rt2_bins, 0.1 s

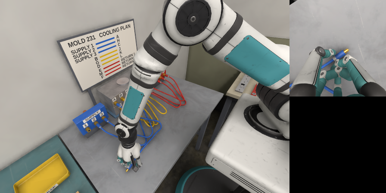R 436 327 20, -2 13 -99, 99 16 0, 28, tips 0 -22 147, -14 4 119, 13 18 147, -13 18 147, 20 7 91. Base. Camera 140 459 678, 57 -53 -63, -73 -68 -9

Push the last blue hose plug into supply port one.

0 128 128 127 128 128 128 209 128 128 128 128 128 128 128 128 128 128 128 128 128 128 128 128 128 128
